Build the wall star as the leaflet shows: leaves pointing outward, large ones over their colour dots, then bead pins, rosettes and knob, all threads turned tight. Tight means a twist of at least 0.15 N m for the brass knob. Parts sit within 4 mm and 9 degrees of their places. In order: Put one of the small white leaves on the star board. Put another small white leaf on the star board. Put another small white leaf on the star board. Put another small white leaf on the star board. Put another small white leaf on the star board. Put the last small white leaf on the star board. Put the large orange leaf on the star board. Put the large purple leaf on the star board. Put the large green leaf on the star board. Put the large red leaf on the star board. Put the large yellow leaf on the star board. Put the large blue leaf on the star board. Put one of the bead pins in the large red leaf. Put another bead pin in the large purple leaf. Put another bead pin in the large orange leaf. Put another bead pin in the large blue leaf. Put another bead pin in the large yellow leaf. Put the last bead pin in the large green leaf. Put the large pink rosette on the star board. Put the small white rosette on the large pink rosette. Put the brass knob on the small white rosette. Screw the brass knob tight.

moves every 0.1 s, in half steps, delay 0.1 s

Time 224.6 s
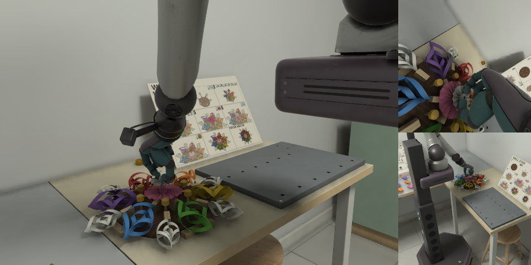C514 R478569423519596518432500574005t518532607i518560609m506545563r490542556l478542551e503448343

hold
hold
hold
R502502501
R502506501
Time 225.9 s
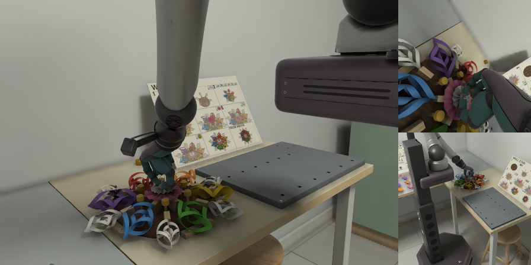C514 R478573423519597518433500574006t518531607i518560609m506545563r490542556l478542551e501453343

Ri499508499m500499505r500500503l501498502
Rt499498499m500498507r500499504l501497503
Ri499502499m500498507r500498507l500499504
R504498501m500500506r500500504l500499503
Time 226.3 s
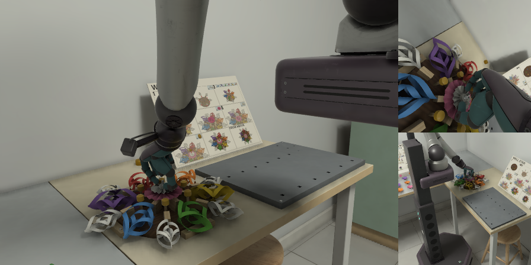C514 R478573422519597518432500574014t517526607i517568608m506543569r490542559l479539553e501453343

R504490501m500501504r500500504
R502478501m500501503r500500502l500500502
R502456501r500500502
R502438499r500500502l501500502
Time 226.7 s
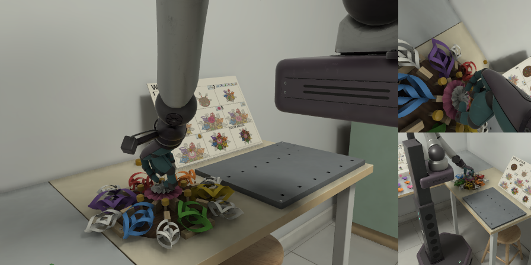C514 R478572423519597518432500574014t517526607i517568608m506543574r490541564l478539557e501452343

R502438499l501500502
R502450499r500499501
Rl500500502
R502486499l500500501
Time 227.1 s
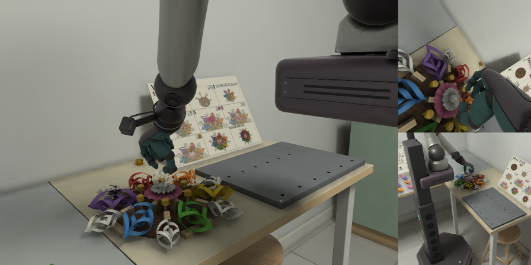C514 R478563423519597518432500574014t517526607i517568608m506543574r490541566l479539559e504443344

hold
hold
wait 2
Rt501498504i500504506m500500505
Rt501488513i500515515m499505523
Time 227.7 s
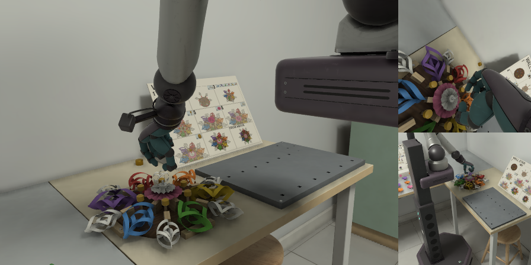C514 R478562423519597518432500574015t517526608i517569609m506543575r490540566l479539559e505442344

Rt500474517i503528516m499528544
Rt499468512i505530509m500552543
Rt499475504i506521502m501552526
Rt498488499m502536507
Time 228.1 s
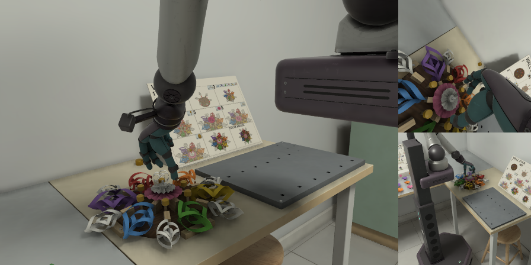C514 R478562423519597518432500574079t517497625i520600625m505580623r490540566l479539559e505442344

Rt498495498i502503499m501517500
hold
hold
Rt500499500
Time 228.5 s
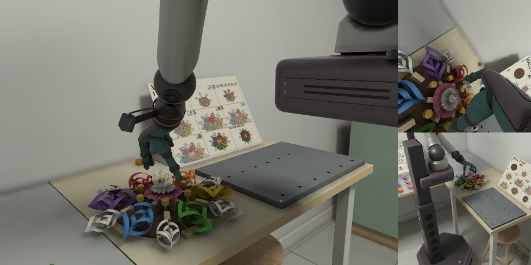C514 R478562423519597518432500574096t515489623i523603625m506606625r490540566l479539559e505442344

hold
hold
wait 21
R500498508t500510501i501496500m500494500
R496498522498502501500t500516501i501490500m500487500
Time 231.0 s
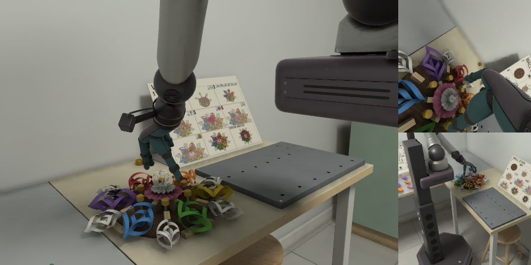C514 R478562423519597518432500574096t515488623i523603625m506606625r490540566l479539559e505442344

R484498553497504503500t500515501m500488500
R471500586495506506500t500512500i500495498m500488500
R458500619495508506500t500514500i500492499m500488500
R452500640494508508500t500514500i500488500m500488500
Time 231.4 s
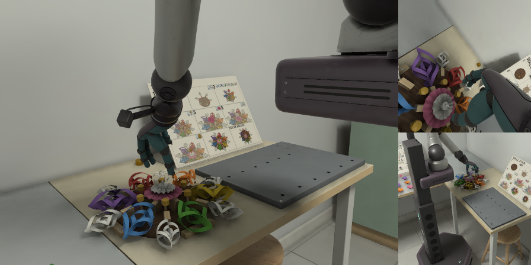C514 R475562430518597516434500575069t515507624i524592625m506590625r490540566l479539559e502441351

R448500653494510508500t500512500i500487500m500488500
R447500658493510511500t500503500i500488500m500489500
R446498660495510510500t500502500i500495500m500495500
R448498660495510510500t500502500i500495500m500496500
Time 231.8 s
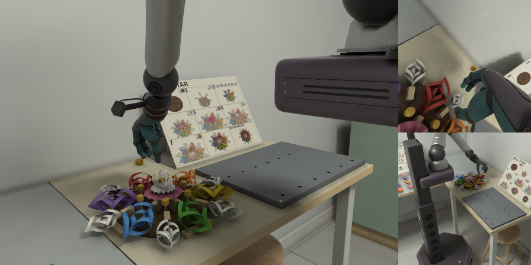C514 R467563453515598511438501578042t515519624i524576625m506575625r490540566l479539559e495440376

R447498658495510510500i500499500m500499500
R447498658495510510500i500498500m500498500
R447498658495512510500t500504499i500497499m500497499
R447500658495510510500t499500500i500499500m500499500
